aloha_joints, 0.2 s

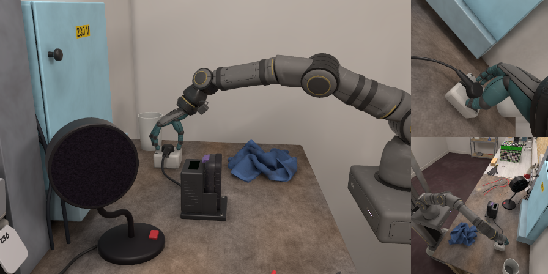R joints 0 59 -29 49 53 47 -41, 700 -79 58, 2 6 -100, 99 12 3, 48, tips 12 9 104, 18 69 106, 3 70 105. Torso joints 533. Camera 506 999 447, 7 -95 -31, -100 -8 1
[-0.008, 1.034, -0.511, 0.851, 0.932, 0.812, -0.722, 0.59, 0.012, 0.009, 0.104, 0.018, 0.069, 0.106, 0.003, 0.070, 0.105, 0.533]

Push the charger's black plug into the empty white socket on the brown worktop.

[-0.009, 1.027, -0.514, 0.852, 0.929, 0.819, -0.719, 0.59, 0.013, 0.009, 0.104, 0.018, 0.069, 0.106, 0.004, 0.068, 0.105, 0.533]
